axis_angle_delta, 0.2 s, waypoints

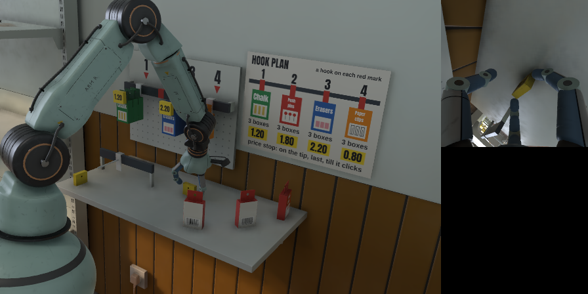R 484 -74 42, 35 30 -89, -93 4 -35, 70, tips 0 -43 147, 36 21 146, -37 22 146. Base. Camera -575 -799 626, 81 48 -34, 53 -85 6

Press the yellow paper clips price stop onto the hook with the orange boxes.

gripper: 5.8; thumb: 0.0 0.0 0.0; index: -0.8 -0.5 0.0; middle: 0.8 -0.4 0.0
base: 0.0 0.0 0.0
